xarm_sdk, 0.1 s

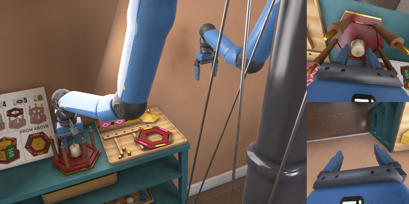R 553 -263 1004, 0 0 -100, 0 100 0, 94. L 464 437 867, 9 0 -100, 5 100 0, 52. Base. Camera -410 458 1450, 82 -36 -44, -42 -91 -5
right.set_servo_cartesian([553.2, -263.3, 1004.2, -180.0, 0.0, 180.0])
right.set_gripper_position(850)
left.set_servo_cartesian([464.5, 437.0, 867.3, 180.0, 5.0, 176.9])
left.set_gripper_position(466)
base.move(0.0, 0.0, 0.0)

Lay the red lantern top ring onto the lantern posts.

left.set_servo_cartesian([464.7, 437.0, 872.0, 180.0, 5.0, 176.9])
base.move(0.0, 0.1, 0.0)
